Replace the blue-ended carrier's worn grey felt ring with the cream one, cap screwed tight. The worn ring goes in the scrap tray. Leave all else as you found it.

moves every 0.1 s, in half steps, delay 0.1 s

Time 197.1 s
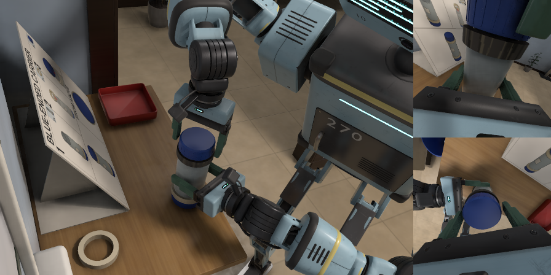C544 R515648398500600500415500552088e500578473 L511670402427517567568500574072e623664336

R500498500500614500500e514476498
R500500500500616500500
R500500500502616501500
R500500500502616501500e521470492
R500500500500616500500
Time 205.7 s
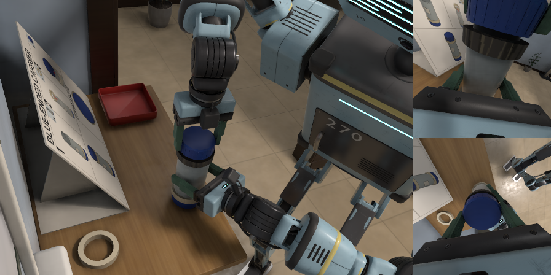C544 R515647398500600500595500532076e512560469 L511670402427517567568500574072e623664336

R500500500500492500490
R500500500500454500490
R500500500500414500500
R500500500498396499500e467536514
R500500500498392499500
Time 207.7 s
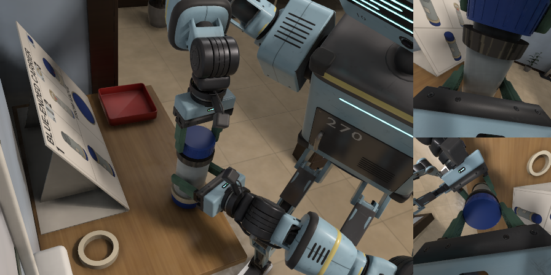C544 R515646398499600500419499442075e497583473 L511670402428517567568500574072e623664336

R500500500502392496500
R500500500502390496500
R502500501501390498500
R501500503501390498500e492518499
R499500502501392498500
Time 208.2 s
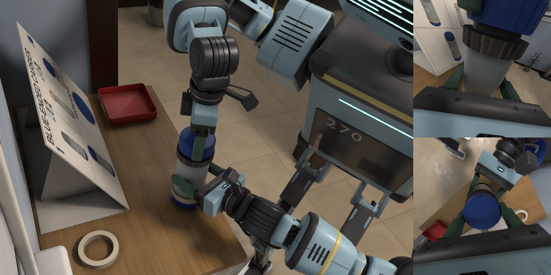C544 R515646398499600499509499400075e495587473 L511670402428517567568500574072e623664336

R500500500501390498500
R500500500502390501500e495512496
R500500500502390501500
R500500500500398500500
R500500500500436500500
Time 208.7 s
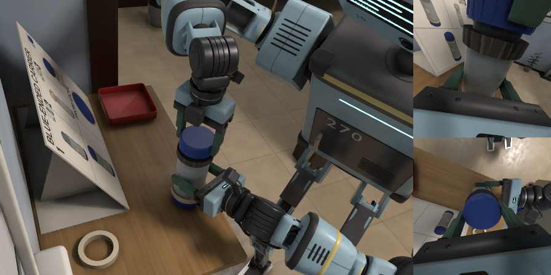C544 R515646398500600500590500456075e493591473 L511670402427517567568500574072e623664336

R500500500500478500500
hold
hold
R500500500500510500513
R500500500500524500500
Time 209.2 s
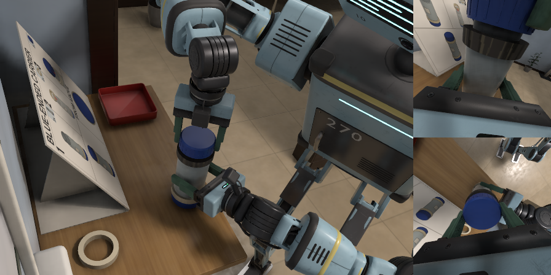C544 R515646398500600500599500483075e493592473 L511670402427517567568500574072e623664336

R500500500502556501500e499500497
R500500500503588499500
R500500500500604500500
R500500500500604500500
R500500500500604500500
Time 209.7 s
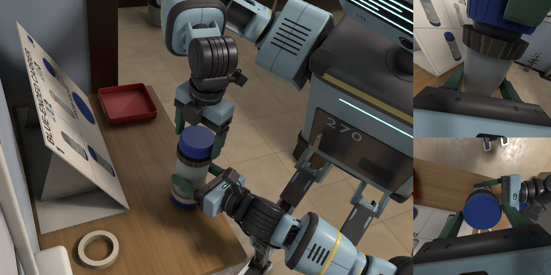C544 R515646398500600500571500430088e494590473 L511670402428517567568500573072e623664336

R500500500502606501500e503492499
R500500500500606500500
R500500500500604500500
R500500500500604500500
R500500500500604500500e505488502
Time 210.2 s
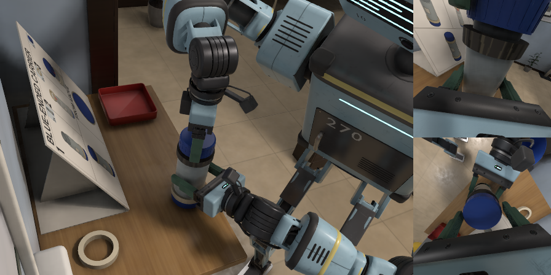C544 R515646398500600500481500402088e495587473 L511670402428517567568500574072e623664336

R500500500500604500500
R500500500503604499500
R501498498503604499500e505486498
R500500500500598500500
R500500500499560502500
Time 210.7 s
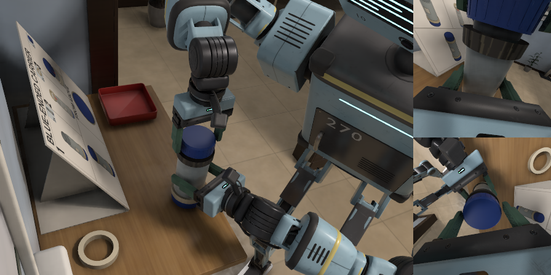C544 R515646398500600500407500463088e497583473 L511670402428517567568500574072e623664336

R500500500500522500500
hold
hold
R500500500500500500460
R500500500500500500460
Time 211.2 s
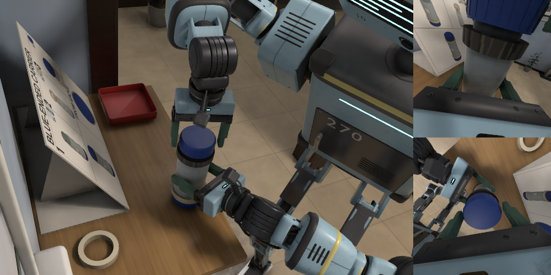C544 R515646398500600500401500489088e498581473 L511670402428517567568500574072e623664336

R500500500500500500460
R500500500500500500490
R500500500500492500490
R500500500500450500490
R500500500500406500500
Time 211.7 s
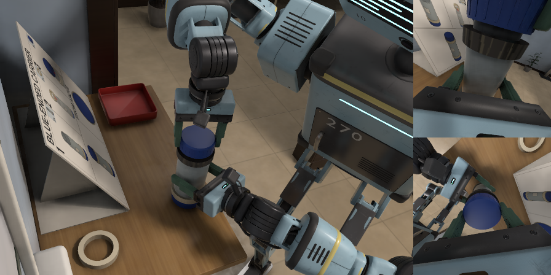C544 R515646398500600500401500487074e497581473 L511670402427517567568500574072e623664336

R500500500498386499500e490520502
R500500500498384499500
R500500500498384499500
R500500500498382499500e493518501
R500500500498382499500
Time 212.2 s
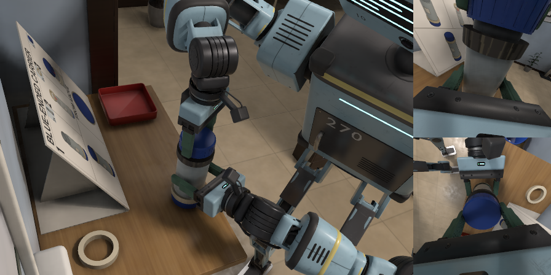C544 R515646398500600500458500409074e496585473 L511670402427517567568500574072e623664336

R500500500498384499500
R500498500498382499500e493518501
R500496500498382499500
R500494500498384499500
R500492500500388500500
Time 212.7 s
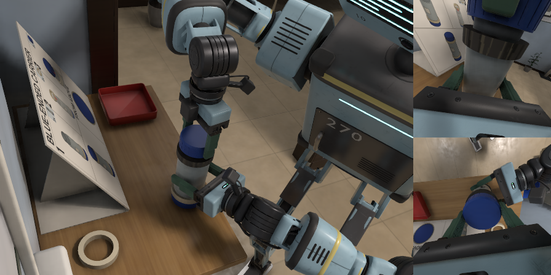C544 R515645398500600500563500422074e494590473 L511670402428517567568500574072e623664336

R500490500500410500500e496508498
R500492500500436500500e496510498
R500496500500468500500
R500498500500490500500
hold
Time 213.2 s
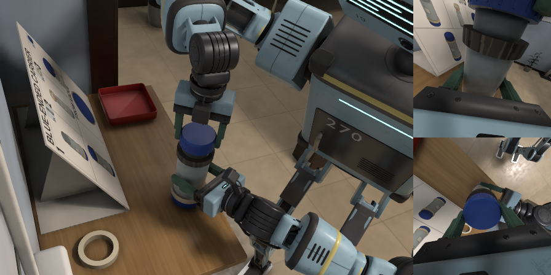C544 R515644398500600500599500483074e493591473 L511670402428517567568500574072e623664336

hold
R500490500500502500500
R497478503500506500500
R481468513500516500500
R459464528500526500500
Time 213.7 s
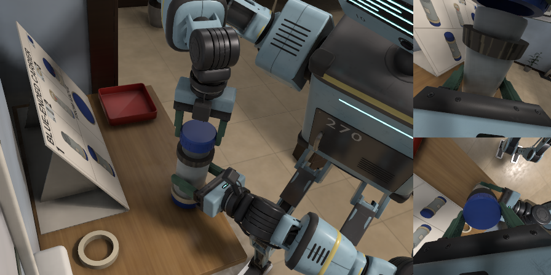C544 R514640399500600500598500480075e494590474 L511670402428517567568500574072e623664336

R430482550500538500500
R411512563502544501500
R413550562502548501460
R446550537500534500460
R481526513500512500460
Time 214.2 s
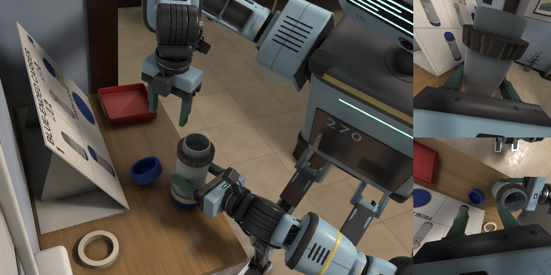C544 R496641411500600500586500448062e495598488 L511670402428517567568500574072e623664336

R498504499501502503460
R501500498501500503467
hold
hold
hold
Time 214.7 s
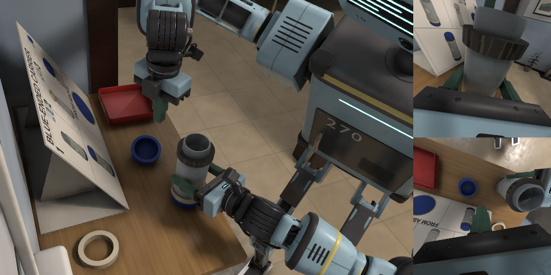C544 R493645413500600500582500443000e495600490 L511670402428517567568500574072e623664336

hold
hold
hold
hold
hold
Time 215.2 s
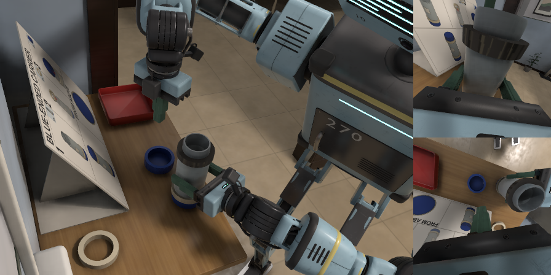C544 R493644413500600500582500443000e495600490 L511670402428517567568500574072e623664336

hold
hold
R504510521488498508540
R509528539476494515540
R510558542466490522540
R508584532458488525540
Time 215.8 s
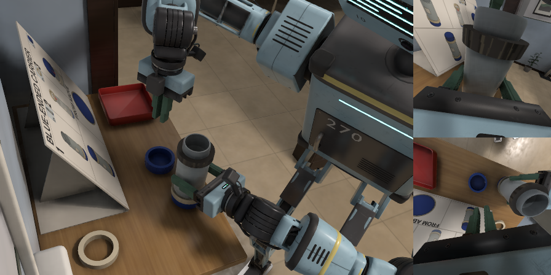C544 R494647417494599491584500445018e497606498 L511670401428517567568500574072e623664336

R504598519453488527540
R501596507456490526540
R502578501464492521535e582578567
R501556498471492516500
R499538497480494511500
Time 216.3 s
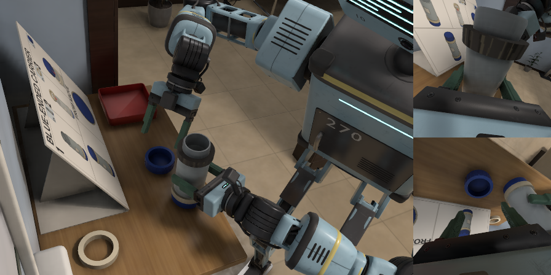C544 R495671421476585453589500454090e516636523 L511670402428517567568500574072e623664336

R499526497489498506500
R498518499492498503500
R500512500495498502500
R500506500497500501500
hold
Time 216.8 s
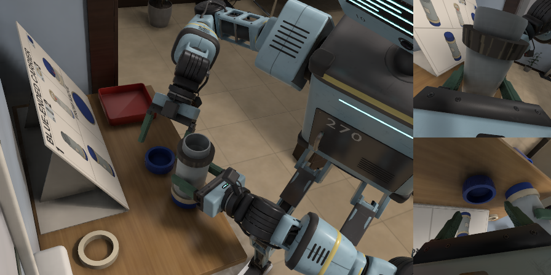C544 R495678421473577442590500457096e525642528 L511670402428517567568500574072e623664336

hold
R500520500
R502542501
R502546501
R502540501
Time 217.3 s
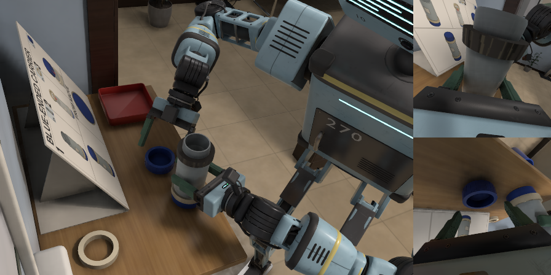C544 R495682421473577442590500457096e525642529 L511670402428517567568500574072e623664336

R500532500
R500522500
R500510500
R500504500
hold
